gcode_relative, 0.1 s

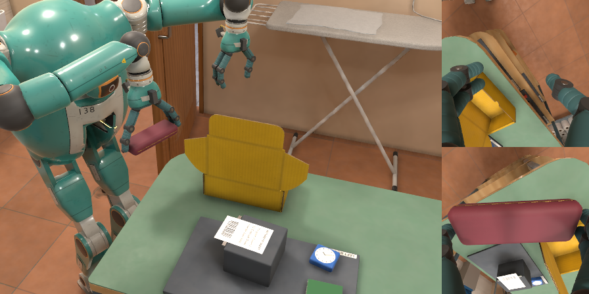R 417 -27 174, 14 0 -99, 1 100 0, 126, tips 0 -84 140, 12 83 141, -12 82 141. L 421 293 220, -1 0 -100, 22 98 0, 79, tips 0 48 146, 12 -48 147, -12 -48 147. Base. Camera 1187 -623 844, -53 60 -59, 74 67 1

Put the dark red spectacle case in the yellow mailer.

T2 G91 G1 X0.0 Y0.0 Z0.0 A0.0 B0.0 C0.0 S79.0
M100 (base) 0.9 15.7 -1.3
